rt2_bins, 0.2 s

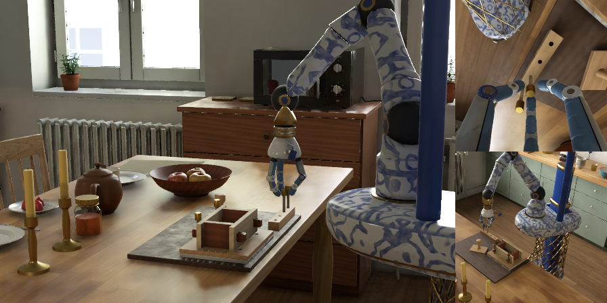R 432 -43 101, 1 0 -100, 95 30 1, 26, tips 0 -21 146, 18 11 147, -18 11 147. Base. Camera -652 1617 586, 60 -78 -19, -79 -61 -1

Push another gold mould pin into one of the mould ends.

0 128 128 128 128 128 128 225 128 130 128 126 127 128 130 127 128 128 128 128
